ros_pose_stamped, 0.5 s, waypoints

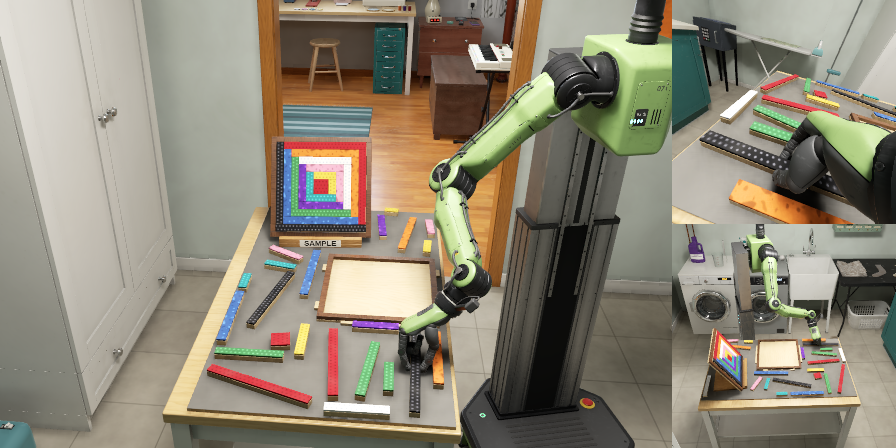R 346 -562 29, 34 -10 -94, -28 -96 1, 7, tips 15 31 124, 15 62 125, 6 44 72, -10 40 63. Base. Camera 1375 -896 946, -87 14 -47, 15 99 0
pose: {position: {x: 0.3460, y: -0.5623, z: 0.0288}, orientation: {x: 0.974, y: -0.138, z: 0.176, w: 0.028}}
gripper: {position: 0.0072}
thumb: {thumb_x: 0.0152, thumb_y: 0.0306, thumb_z: 0.1236}
index: {index_x: 0.0153, index_y: 0.0620, index_z: 0.1250}
middle: {middle_x: 0.0064, middle_y: 0.0436, middle_z: 0.0719}
ring: {ring_x: -0.0102, ring_y: 0.0401, ring_z: 0.0630}
base: {forward: 0.0000, left: 0.0000, turn_left: 0.000}

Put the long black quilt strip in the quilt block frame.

pose: {position: {x: 0.3464, y: -0.5617, z: 0.0593}, orientation: {x: 0.975, y: -0.134, z: 0.171, w: 0.050}}
gripper: {position: 0.0000}
thumb: {thumb_x: 0.0163, thumb_y: 0.0459, thumb_z: 0.1191}
index: {index_x: 0.0183, index_y: 0.0470, index_z: 0.1200}
middle: {middle_x: 0.0065, middle_y: 0.0437, middle_z: 0.0671}
ring: {ring_x: -0.0102, ring_y: 0.0406, ring_z: 0.0584}
